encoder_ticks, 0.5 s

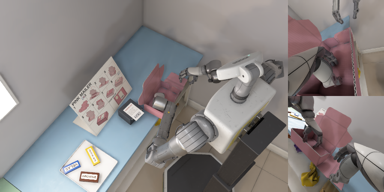R joints -1 54 -42 113 30 -21 18, 482 -253 866, 17 25 -95, 79 54 28, 49, tips 13 18 134, 25 83 136, 6 84 136, -11 84 131. L joints 16 14 -56 94 10 -54 18, 495 -31 798, 0 0 -100, -71 71 0, 44, tips 14 -21 134, 25 -81 135, 7 -83 135, -12 -84 131. Torso joints 891. Base. Camera -158 733 2527, 38 -36 -85, -68 -74 1
2040,2657,1572,3331,2384,1812,2251,49,13,18,134,25,83,136,6,84,136,-11,84,131,2230,2213,1409,3114,2166,1430,2254,44,14,-21,134,25,-81,135,7,-83,135,-12,-84,131,891,0,0,2048

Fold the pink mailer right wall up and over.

2316,2850,1144,3187,2502,2261,2274,50,13,18,134,26,83,136,7,84,135,-11,84,131,2224,2213,1407,3102,2162,1446,2252,48,13,-19,134,24,-83,136,7,-84,135,-12,-84,131,890,0,0,2048
